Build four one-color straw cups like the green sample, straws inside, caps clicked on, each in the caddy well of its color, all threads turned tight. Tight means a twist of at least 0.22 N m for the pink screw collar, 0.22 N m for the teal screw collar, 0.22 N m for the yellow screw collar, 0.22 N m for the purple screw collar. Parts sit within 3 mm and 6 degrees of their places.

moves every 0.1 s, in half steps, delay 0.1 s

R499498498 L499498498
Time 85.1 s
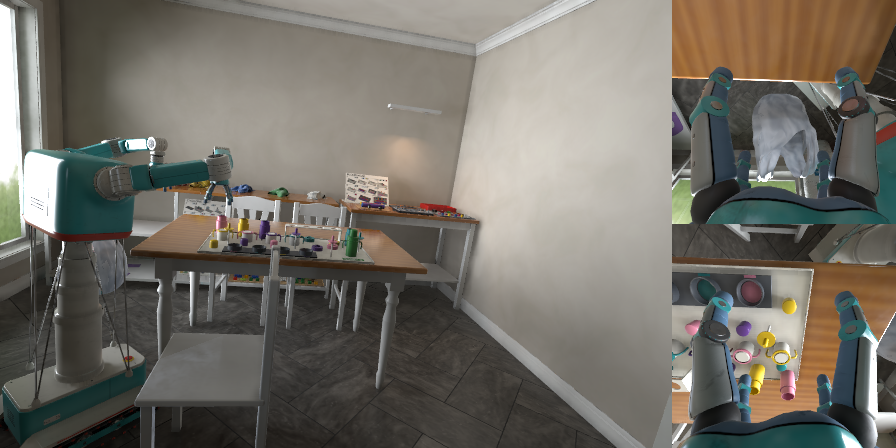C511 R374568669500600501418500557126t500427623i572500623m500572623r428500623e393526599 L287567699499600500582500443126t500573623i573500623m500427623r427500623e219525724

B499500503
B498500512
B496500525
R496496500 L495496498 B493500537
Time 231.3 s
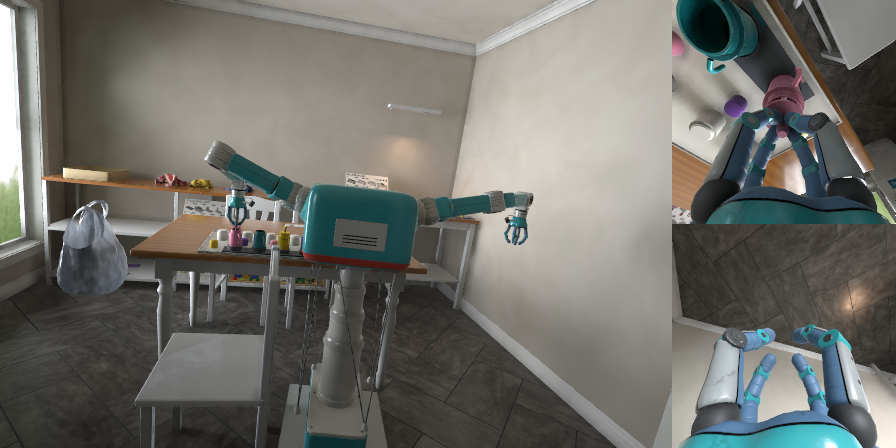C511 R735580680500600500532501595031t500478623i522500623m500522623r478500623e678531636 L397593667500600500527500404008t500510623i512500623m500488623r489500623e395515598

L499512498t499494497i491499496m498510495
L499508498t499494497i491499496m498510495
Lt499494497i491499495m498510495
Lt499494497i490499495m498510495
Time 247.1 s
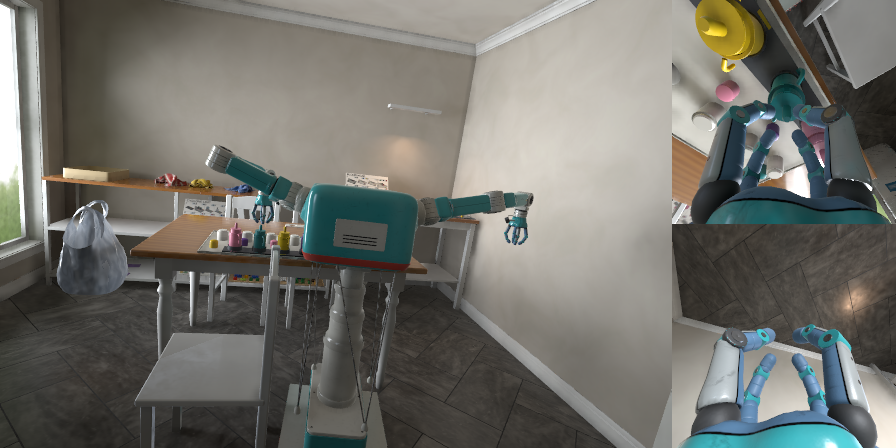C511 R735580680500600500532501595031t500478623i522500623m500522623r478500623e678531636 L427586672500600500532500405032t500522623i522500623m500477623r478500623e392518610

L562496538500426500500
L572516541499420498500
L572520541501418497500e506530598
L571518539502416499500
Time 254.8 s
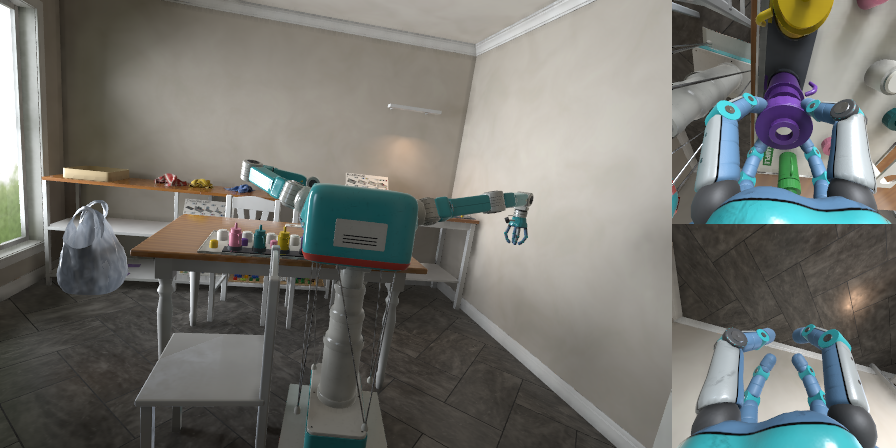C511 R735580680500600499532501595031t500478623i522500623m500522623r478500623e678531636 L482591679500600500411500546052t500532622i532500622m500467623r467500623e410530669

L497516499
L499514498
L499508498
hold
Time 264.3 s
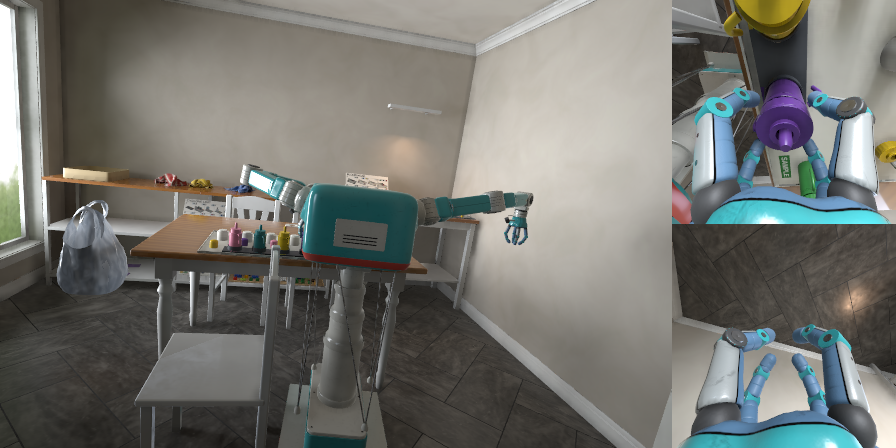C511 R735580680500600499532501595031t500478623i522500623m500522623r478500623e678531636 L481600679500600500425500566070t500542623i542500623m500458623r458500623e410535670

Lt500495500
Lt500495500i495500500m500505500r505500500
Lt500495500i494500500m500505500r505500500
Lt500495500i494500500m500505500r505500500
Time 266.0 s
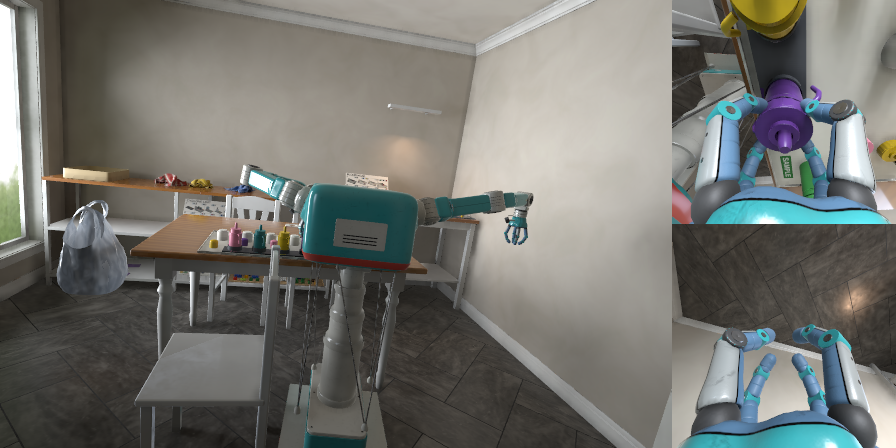C511 R735580680500600500532501595031t500478623i522500623m500522623r478500623e678531636 L481600679500600500432500573052t500532623i532500623m500466622r466500622e410536670

L499502498500584500500
L499502498500600500500e500502500
L499502498500606500500
L499502498500606500500
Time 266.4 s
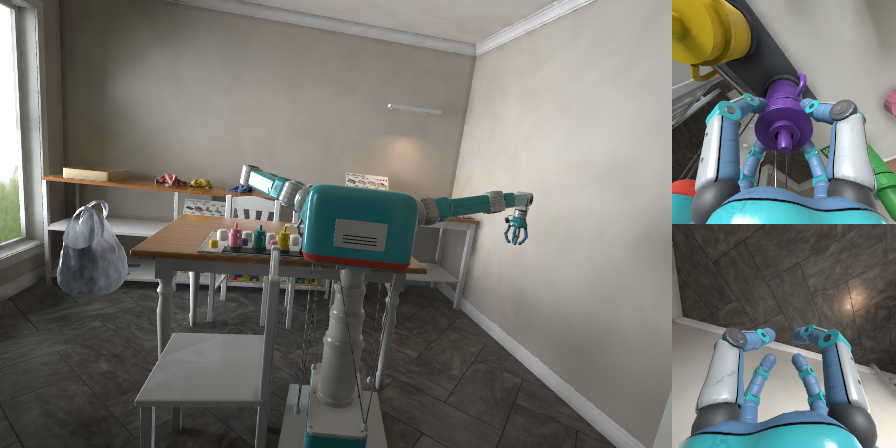C511 R735580680500600499532501595031t500478623i522500623m500522623r478500623e678531636 L481600680500600500485500599052t500532623i532500622m500466622r466500622e410536670

L499502498501608502500e501498502
L499502496501608502500
L499502496500606500500
L497502499500606500500
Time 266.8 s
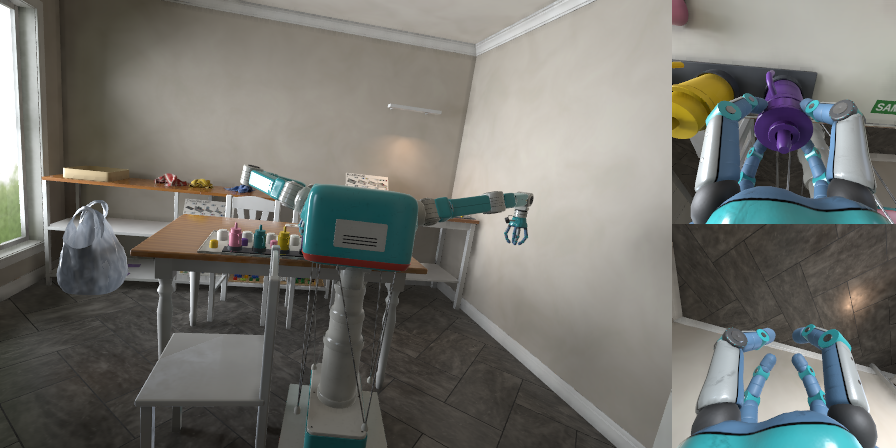C511 R735580680500600499532501595031t500478623i522500623m500522623r478500623e678532636 L482600680500600500568500573052t500532623i532500622m500466622r466500622e410536670

L497502499500608500500
L499502498501608502500e501502502
L499502498501606502500
L497504499500608500500
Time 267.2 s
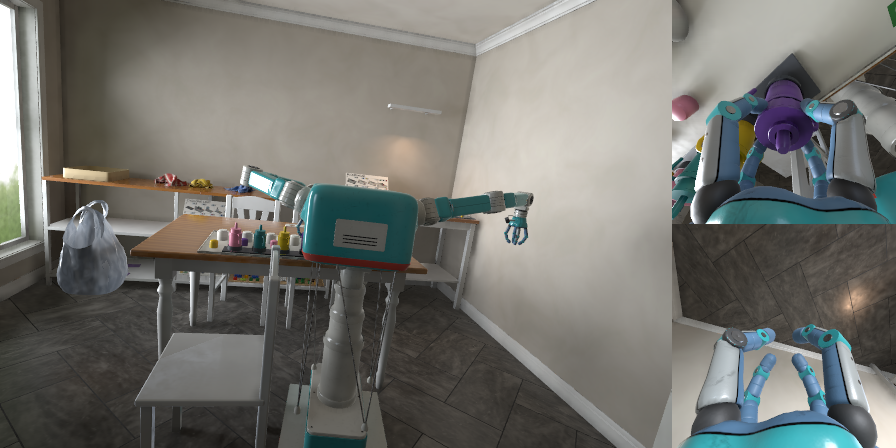C511 R735580680500600500532501595031t500478623i522500623m500522623r478500623e678531636 L482600679500600500599500512052t500532623i532500623m500466622r466500622e410537670

L497506499500608500500e502502499
L497508499501606502500
L497510499501606502500
L498512501500604500500
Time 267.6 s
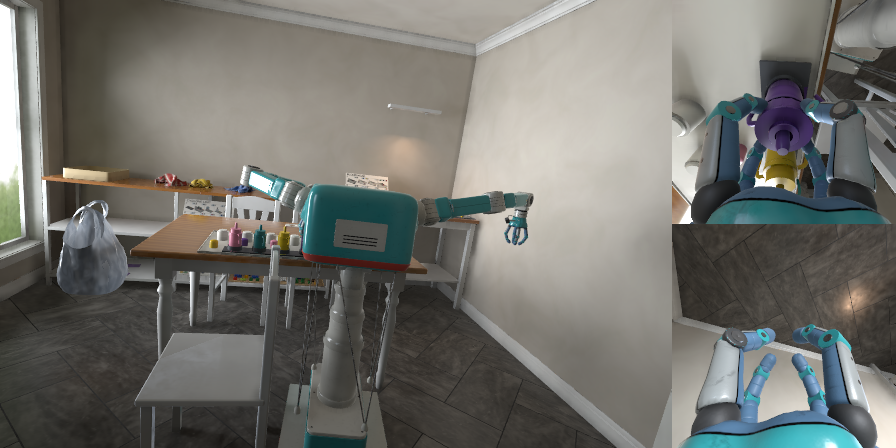C511 R735580680500600500532501595031t500478623i522500623m500522623r478500623e678532636 L482601679500600500577500436052t500532622i532500622m500466622r467500622e410536670

L498514501500596500500
L498514501500586500500i457499474m499544473r544499474e503502501
L496514501500578500500e500504500
L496514501500572500500e500510500
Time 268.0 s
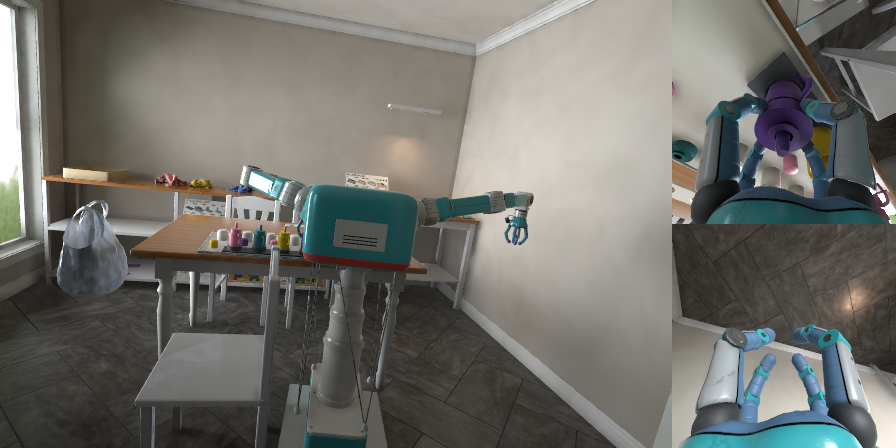C511 R735580680500600500532500595031t500478623i522500623m500522623r478500623e678531636 L482601679500600500518500402052t500532622i532500622m500467622r467500622e410537670

L498514501501572502500e499512503
L498514501501572502500e503506503
L498514501498572501500
L498514501498570501500
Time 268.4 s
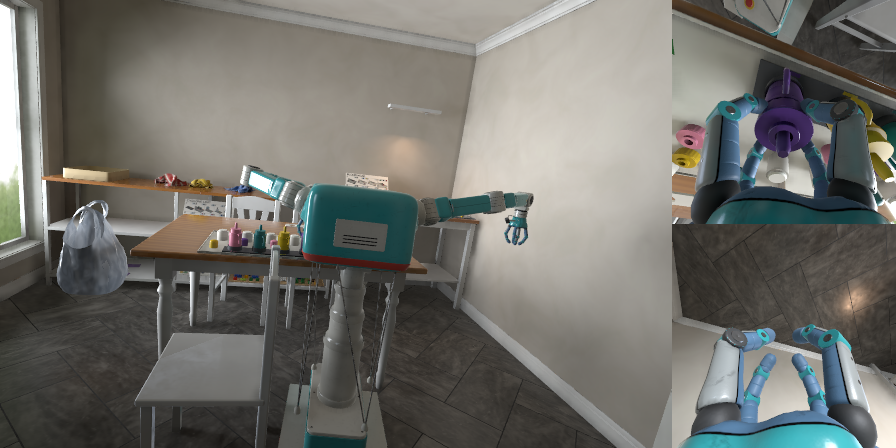C511 R735580680500600500532501595031t500478623i522500623m500522623r478500623e678531636 L482601679500600500465500406052t500532622i532500622m500467622r467500622e410536670

L499514503500562500500
L498514501500552500500
L498514501500532500500
hold
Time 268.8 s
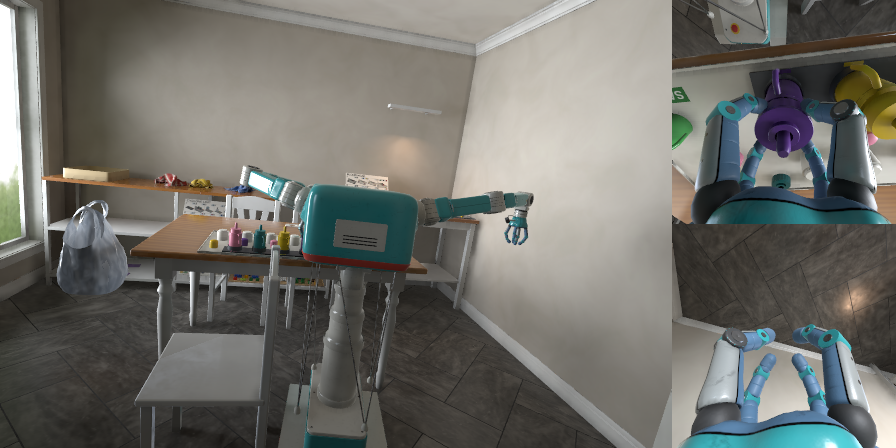C511 R735580680500600500532500595031t500478623i522500623m500522623r478500623e678532636 L481601679500600500430500429052t500532622i532500622m500467622r467500622e410537670

hold
Lt500475489i465500482m500535483r535500483
Lt500491498i487500497m500514497r513500497
Lt500501500i500500501m500500501r500500501
Lt500502500i502500500m500498500r498500500
Lt500503500i503500500m500497500r497500500
Lt500503500i503500500m500497500r497500500
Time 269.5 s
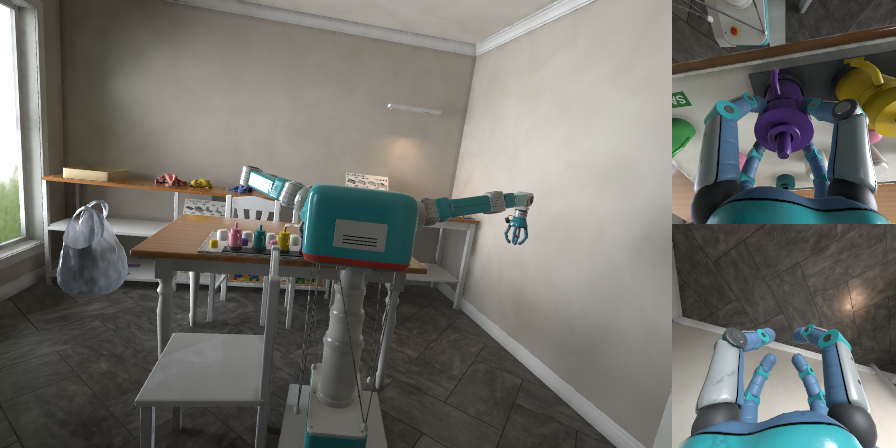C511 R735580680500600500532501595031t500478623i522500623m500522623r478500623e678532636 L481602679500600500429500430056t500534622i534500623m500465623r465500623e410537670

Lt500509500i510500500m500491500r492500500
Lm500493500
Li507500500
hold
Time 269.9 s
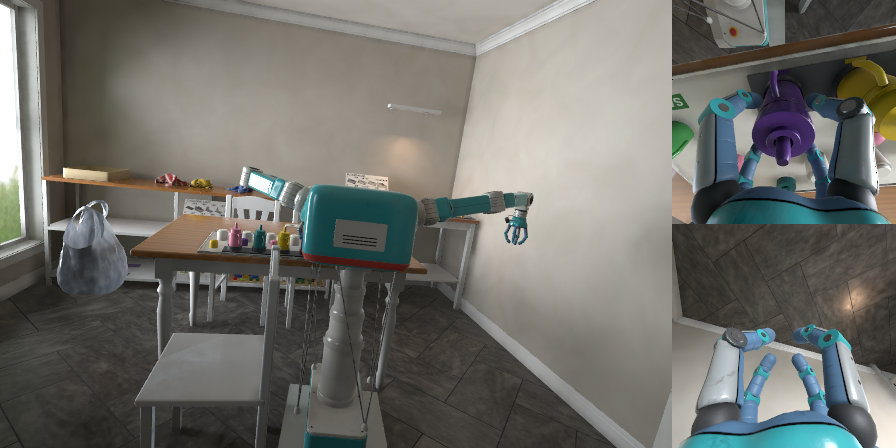C511 R735580680500600500532501595031t500478623i522500623m500522623r478500623e678532636 L481603679500600500428500430070t500541622i542500623m500458623r459500623e410538670

Lt500501500
Lt500501500
Lt500500501
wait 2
L499480498
L501460497
L503436501500496500500r499500501
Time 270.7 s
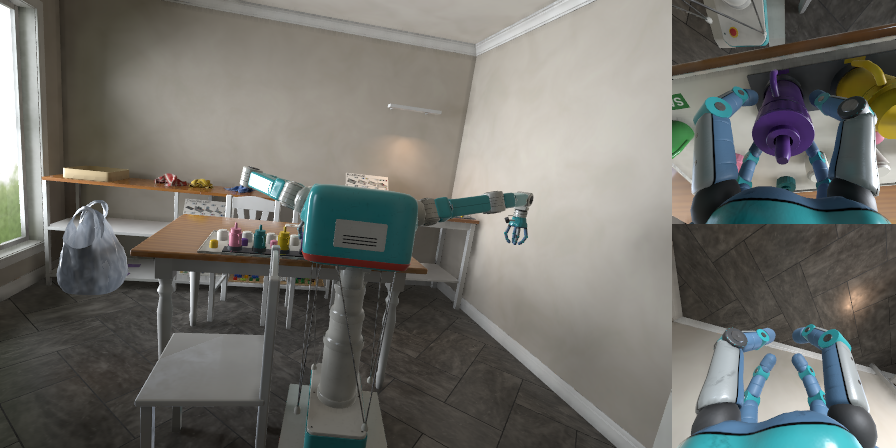C511 R735580680500600499532501595031t500478623i522500623m500522623r478500623e678532636 L481601680500600500428500430074t500544623i544500623m500456623r456500623e410537670

L507422506500488500500
L514436520500464500500e517460506
L525462536500438500500
L533486545500426500500
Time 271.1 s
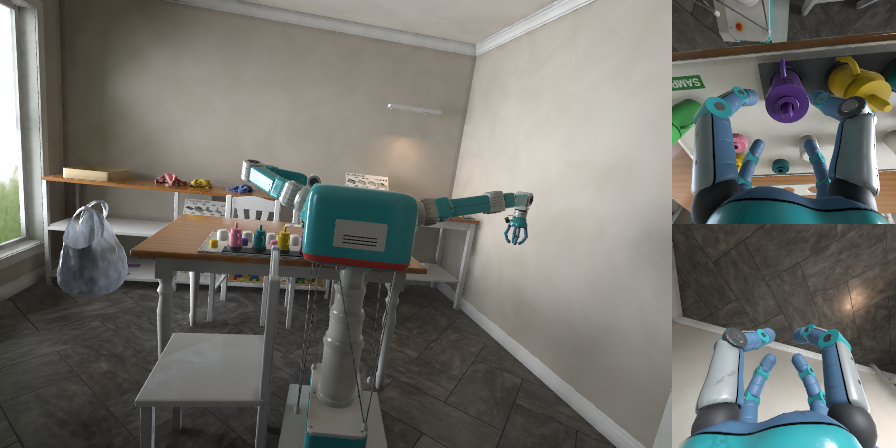C511 R735580680500600500532501595031t500478623i522500623m500522623r478500623e678531636 L483588682500600500438500421074t500544623i544500623m500456623r455500623e411529670

L534502549500422500500
L534506549499418498500
L535508546499418498500e537502529
L535508546500420500500e541494527
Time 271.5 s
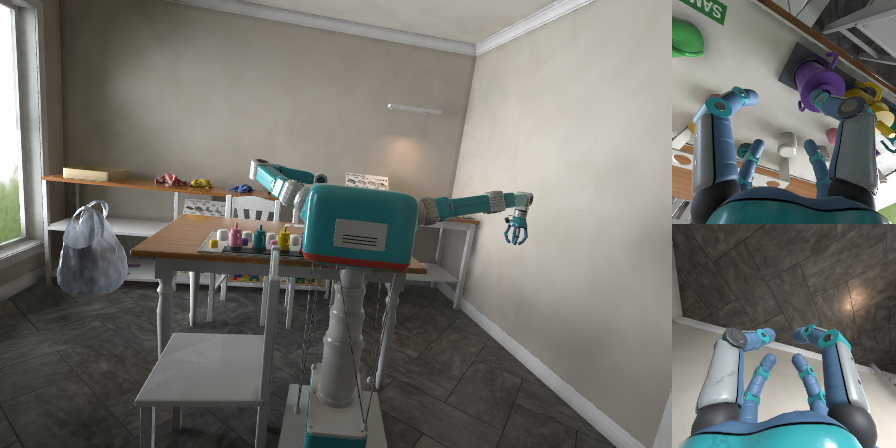C511 R735580680500600499532501595031t500478623i522500623m500522623r478500623e678531636 L490587692500600499493499400074t500544623i544500623m500456623r455500623e419529677

L533508547502420499500e542500526
L533508547502418499500e540506525
L533508547500418500500e542506525
L533508547500420500500e543502522
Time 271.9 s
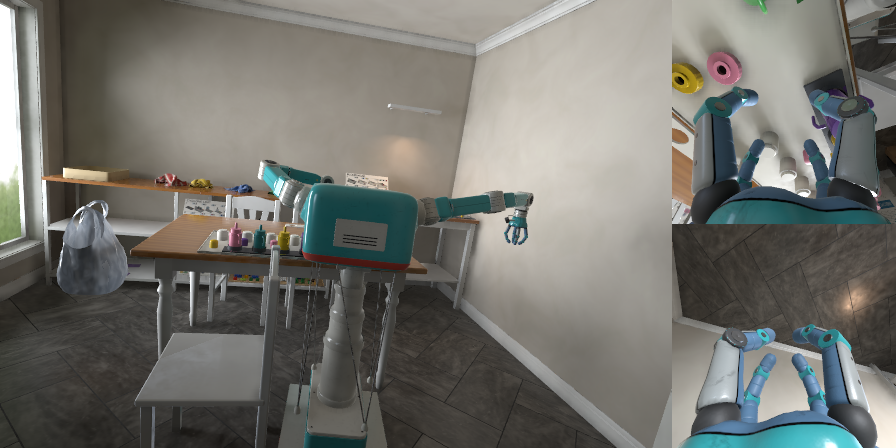C511 R735580680500600500532501595031t500478623i522500623m500522623r478500623e679531635 L498589703500600500552500415074t500544623i544500623m500456623r455500623e429529683

L533508547502420499500
L533506547502418499500
L533508545500418500500
L533510547500420500500
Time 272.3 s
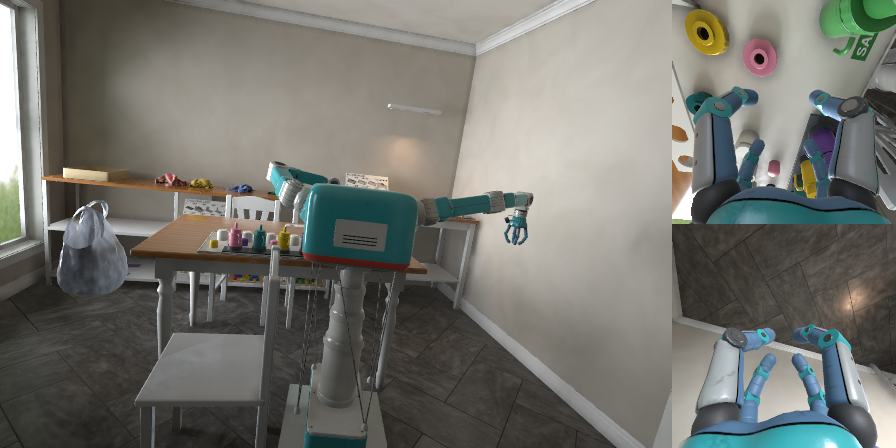C511 R735580680500600500532501595031t500478623i522500623m500522623r478500623e678531636 L507592715500600499595500469074t500544623i544500623m500456623r455500623e441530688

L533514547502422499500
L530534540502428499500
L526554533502440499500
L514566520500464500500
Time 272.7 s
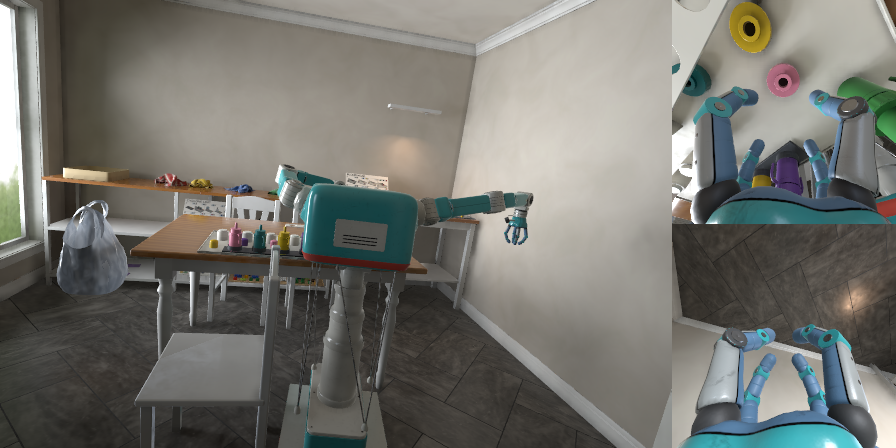C511 R735580680500600500532501595031t500478623i522500623m500522623r478500623e678531636 L514598725500600499597500524074t500544623i544500623m500456623r455500623e451535692

L505566507
L499550498502498499500
L499530496
L499514498
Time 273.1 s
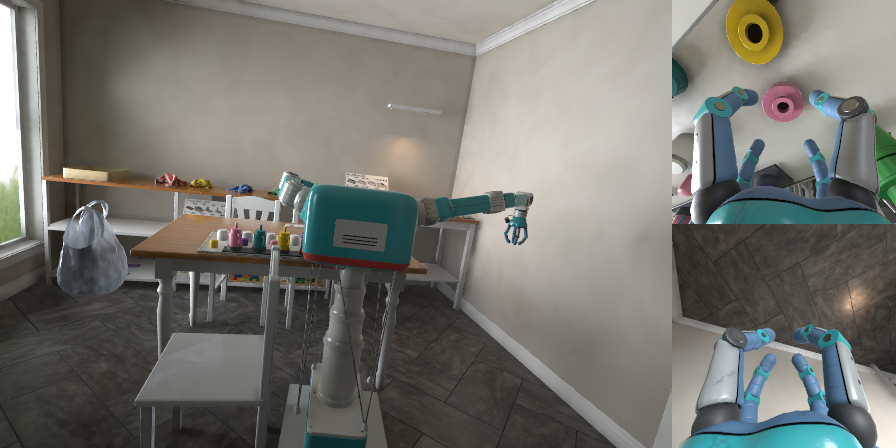C511 R735580680500600499532501595031t500478623i522500623m500522623r478500623e678531636 L515610727500600499594500535074t500544623i544500623m500456623r455500623e453541693

hold
hold
hold
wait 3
L499510498
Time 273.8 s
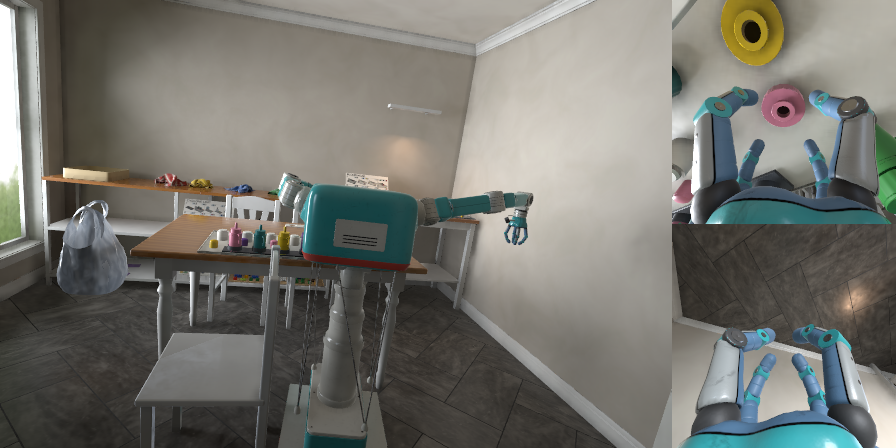C511 R735580680500600499532501595031t500478623i522500623m500522623r478500623e678531636 L515613726500600500594500535074t500544623i544500623m500456623r455500623e452542693

L499524498
L499532498
L500532500
L499528498
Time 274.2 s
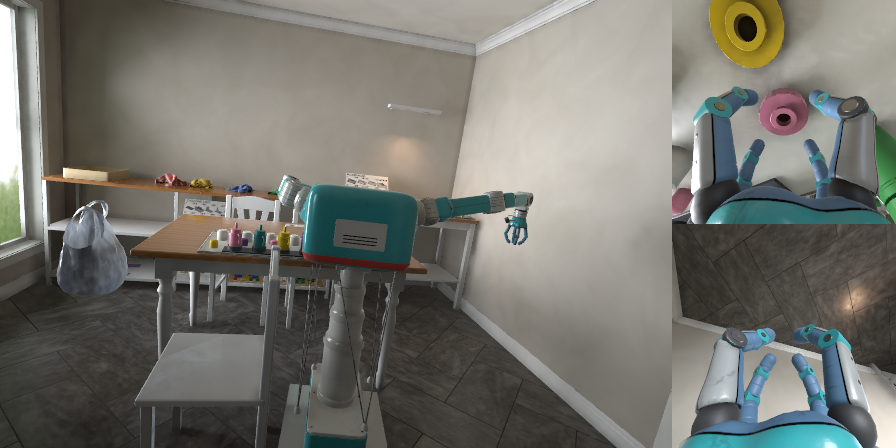C511 R735580680500600499532501595031t500478623i522500623m500522623r478500623e678531636 L515618726500600500594500535074t500544623i544500623m500456623r455500623e453545693

L499522498
L499510498
hold
hold
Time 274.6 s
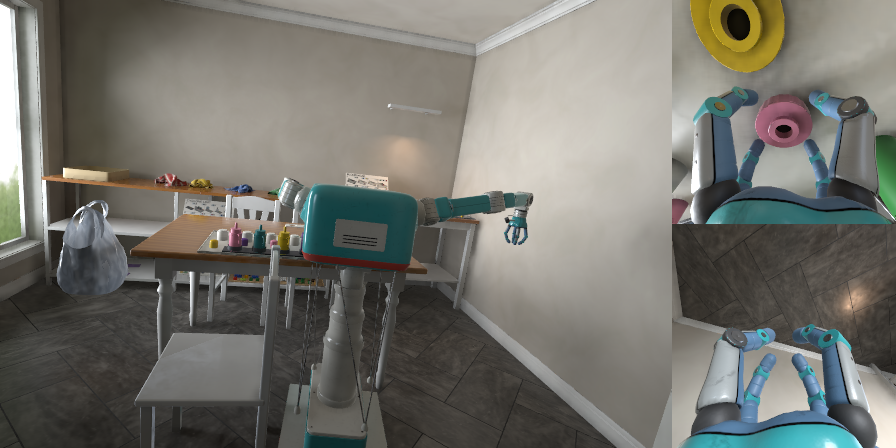C511 R735580680500600499532501595031t500478623i522500623m500522623r478500623e678531636 L515623726500600500594500535074t500544623i544500623m500456623r455500623e453548693

Lt500496500i496500500m500504500r504500500
L500498500t500495500i495500500m500505500r505500500
Lt500495500i495500500
Lt500495500i495500500m500505500r505500500
Lt500495500i495500500m500505500r505500500
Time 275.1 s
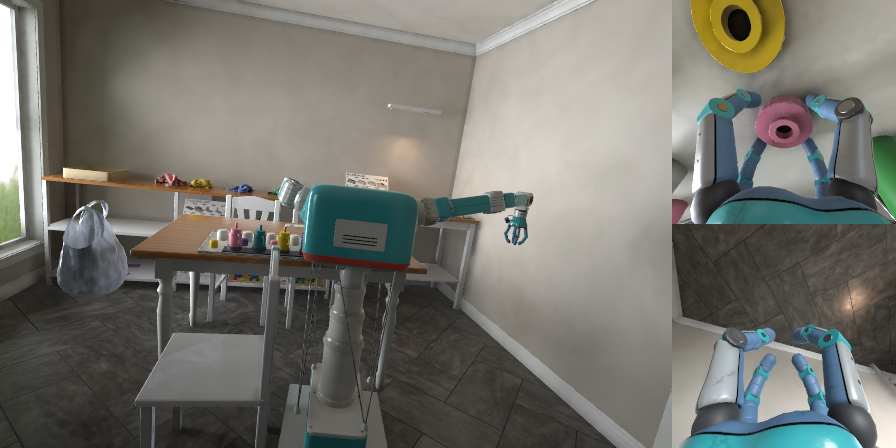C511 R735580680500600499532501595031t500478623i522500623m500522623r478500623e678531636 L515623727500600500594500535065t500539623i540500623m500461623r459500624e453548693

Lt500495500i495500500r505500500
Lt500494500i495500500m500504500r506500500
Lt500494500i495500500m500505500r506500500
Lt500500499i498500500m500500501r506500499
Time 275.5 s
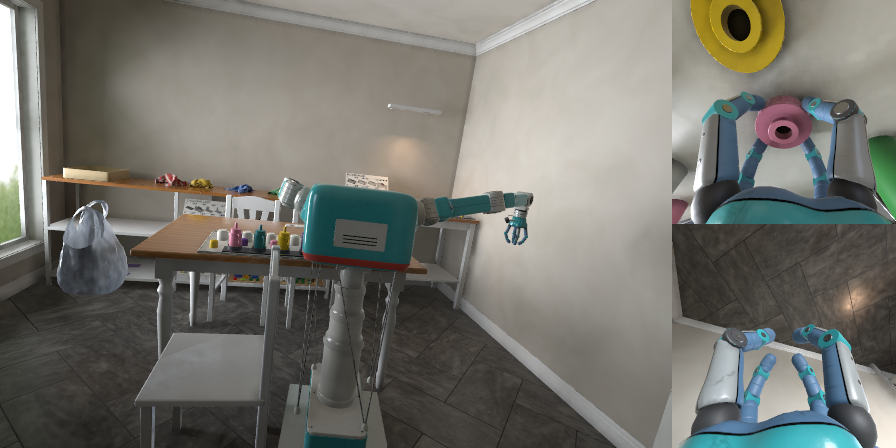C511 R735580680500600499532501595031t500478623i522500623m500522623r478500623e678531636 L515623726500600500594500535057t500534624i535500623m500464623r465500624e453548693

Lt500487496i482500495m500518495r518500494
Lt500474489i465500484m500535484r535500483
Lt500466482i455500472m500546472r545500472
hold
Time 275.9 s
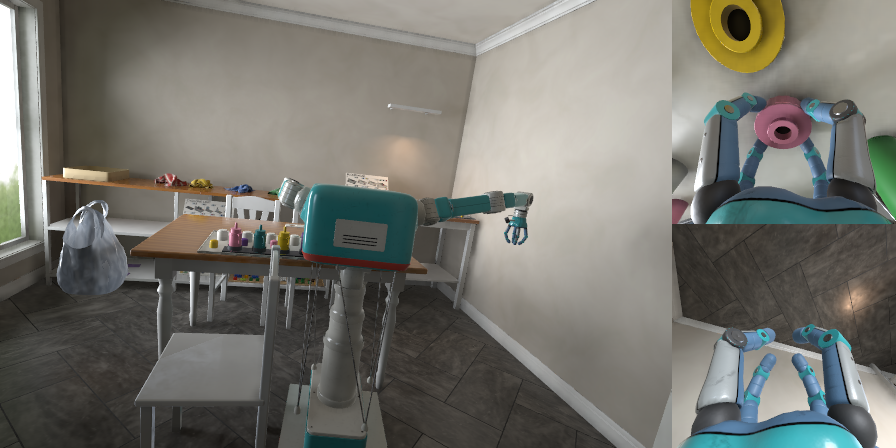C511 R735580680500600499532501595031t500478623i522500623m500522623r478500623e678531636 L515623726500600500594500535053t500532623i533500623m500466623r467500623e454548693

hold
L499478498
L494456496500496500500
L480430488500482500500
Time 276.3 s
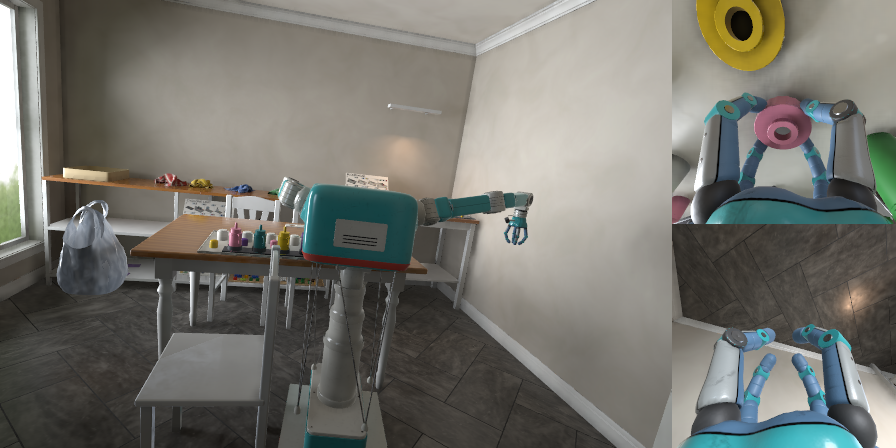C511 R735580680500600499532501595031t500478623i522500623m500522623r478500623e678531636 L515620726500600500594500535052t500532622i533500622m500466622r467500623e453547693

L463416478500468500500e457442489
L440420468500448500500
L419436457500428500500
L408454450500420500500
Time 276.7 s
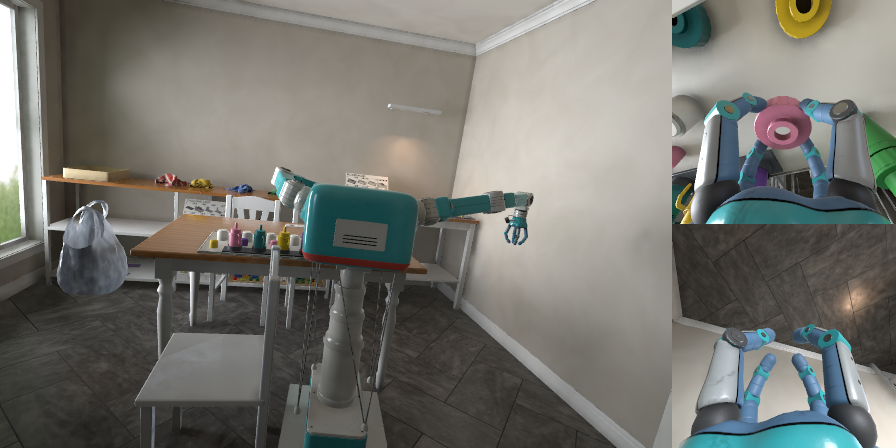C511 R735580680500600499532501595031t500478623i522500623m500522623r478500623e678531636 L504604721500600500578500562052t500531622i533500622m500466622r467500623e443535690

L405468449498416501500
L405476449498414501500
L405478449500414500500
L404480447499416498500e419470424
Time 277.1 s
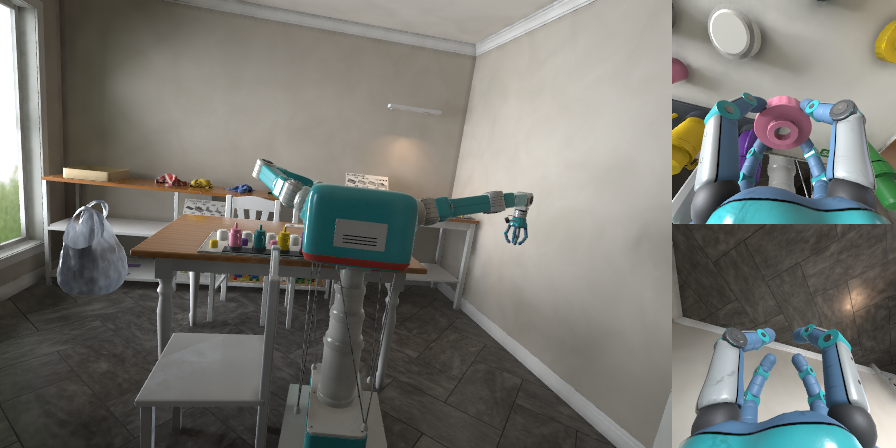C511 R735580680500600499532501595031t500478623i522500623m500522623r478500623e678531636 L483597710500600500525500597052t500531622i533500622m500466622r467500623e423528679

L404480447497416499500e426474419
L405476449498414501500
L405478449500414500500
L405478449500416500500
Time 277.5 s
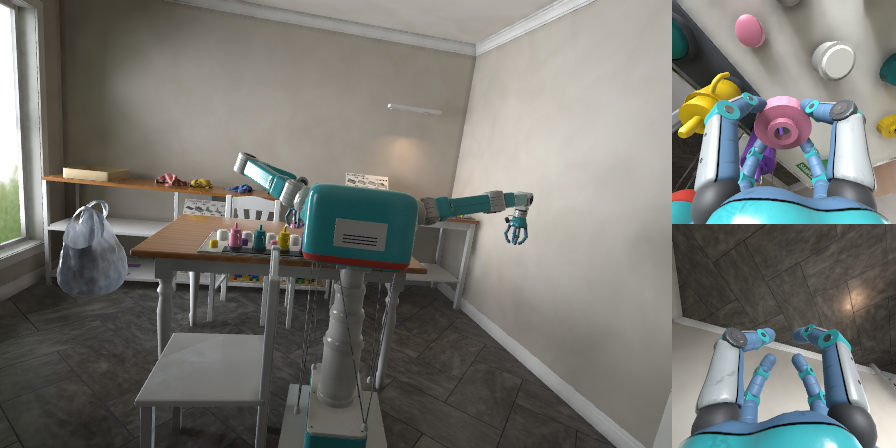C511 R735580680500600499532501595031t500478623i522500623m500522623r478500623e678531636 L459592698500600500454500589052t500531622i533500622m500466622r467500623e402522655

L403478450498416501500
L403478450498416501500
L405478449500416500500
L405478449500416500500
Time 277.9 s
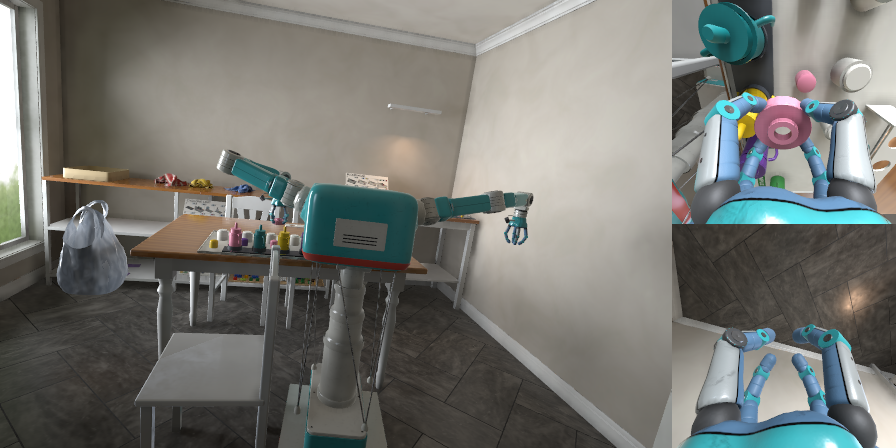C511 R735580680500600499532501595031t500478623i522500623m500522623r478500623e678531636 L440589688500600500414500550052t500531622i533500622m500466622r467500623e394521638

L405478449500416500500
L405478449498416501500
L403480450498416501500e500512406
L403486450500416500500e507512414
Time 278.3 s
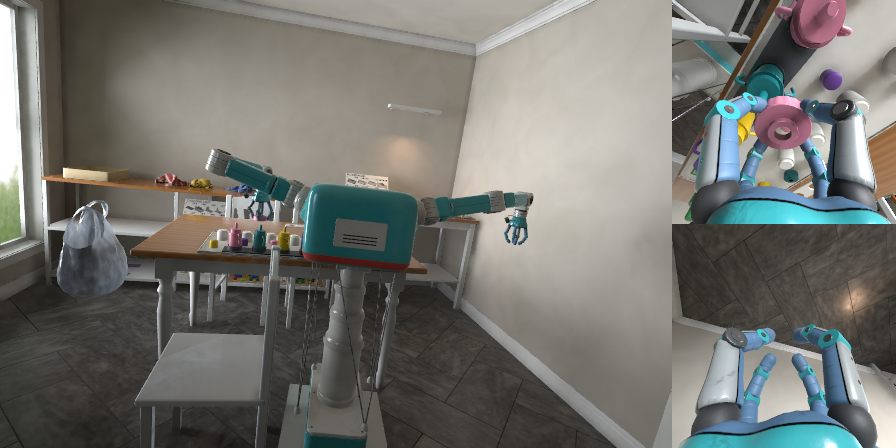C511 R735580680500600499532501595031t500478623i522500623m500522623r478500623e678531636 L419584677500600500401500488052t500531622i533500622m500466622r467500623e391521613

L408494452500418500500e511506423
L421510458498430501500t500468483i457499473m501544473r543499474e511502444
L440526468500448500500e509502462
L465532481501470502500
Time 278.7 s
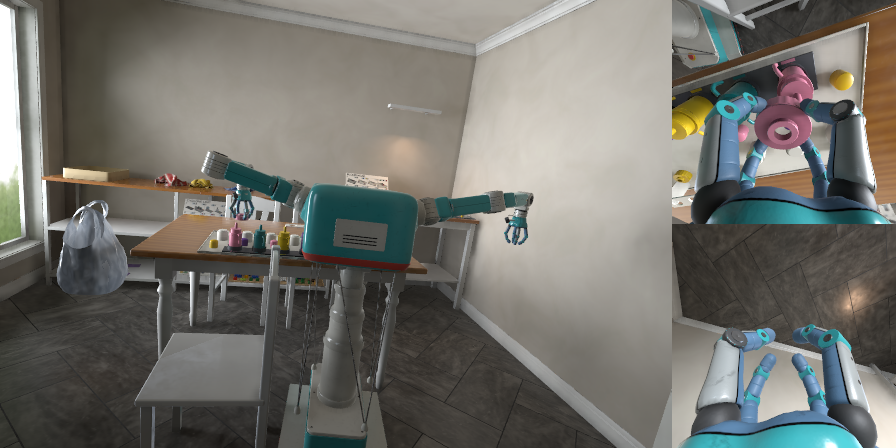C511 R735580680500600500532501595031t500478623i522500623m500522623r478500623e678531636 L399586667501600500426500433052t500531622i533500622m500466622r467500623e393523595

L486526492501488502500
L497514499500496500500
hold
hold
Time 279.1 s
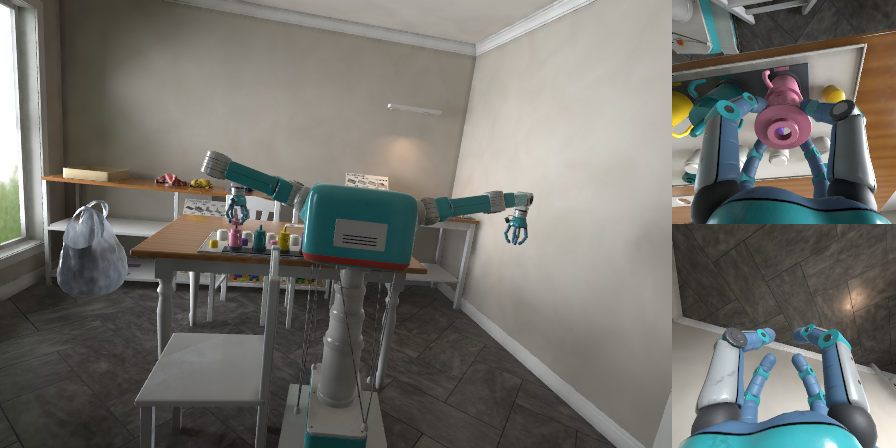C511 R735580680500600500532501595031t500478623i522500623m500522623r478500623e678531636 L397590666500600500430500428052t500531622i533500622m500466622r467500623e393523595

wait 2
L499498498
Li457499474m501544473r543499474
Li457499474m501544473r543499474
Li457499474m501544473r543499474
Li457499473m501544473r543499474
L500498500i457499473m501544473r543499474
L499506503i457499473m501544473r543499474
L500514504i457499473m501544473r543499474
L499518503i457499473m501544473r543498474
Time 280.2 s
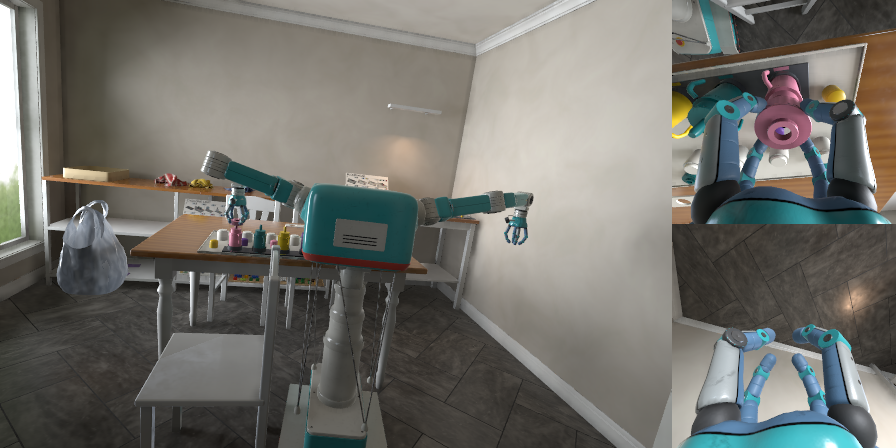C511 R735580680500600500532501595031t500478623i522500623m500522623r478500623e678531636 L397591666500600500430500429052t500531622i533500622m500466622r467500623e393523595

L499516503i457498473m501544473r543498474
L500508500i457498473m501544473r543498474
Li457498473m501544473r543498474
Li457498473m501544473r543498474
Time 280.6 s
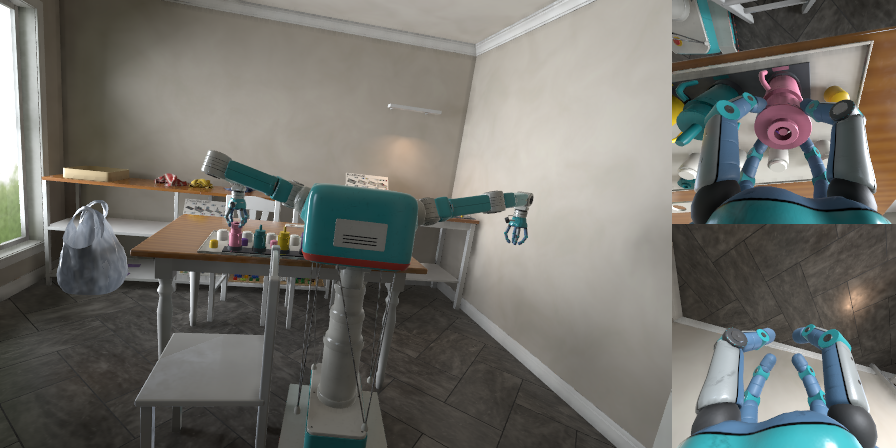C511 R735580680500600499532501595031t500478623i522500623m500522623r478500623e678531636 L397595667500600500430500429052t500531622i533500622m500466622r467500623e393523597

Li457498473m501544473r543498474
Lt500468484i457498473m501544473r543498474
Li457498473m501544472r543498474
Li457498473m501544472r543498474
Li457498473m501544473r543498474
Li457498473m501544473r543498474
Li457498473m501544473r543498474
Li457498473m501544473r543498474
L500502500i457498473m501544473r543498474
L500506500i457498473m501544473r543498474
L499510498i457498473m501544473r543498474
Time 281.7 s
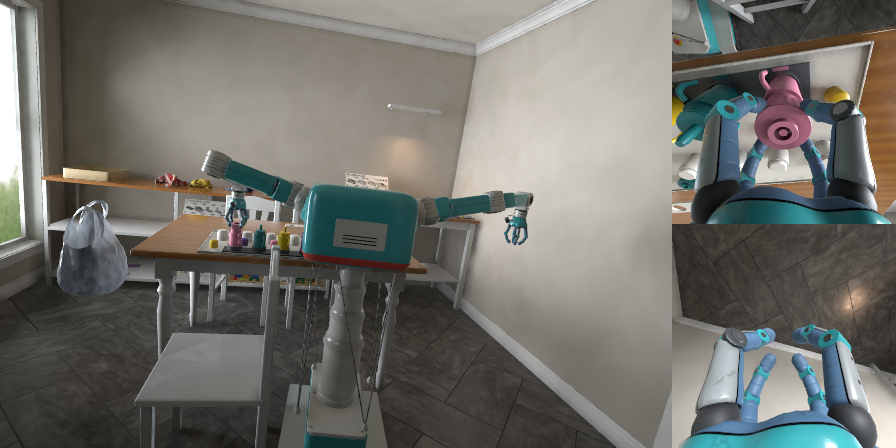C511 R735580680500600500532501595031t500478623i522500623m500522623r478500623e678531636 L397595667500600500430500429052t500532623i533500622m500466622r467500623e393523597

L499512498i457498473m501544473r543498474
L500512500i457498473m501544473r543498474
L500512500i457498473m501544473r543498474
Li457498473m501544473r543498474
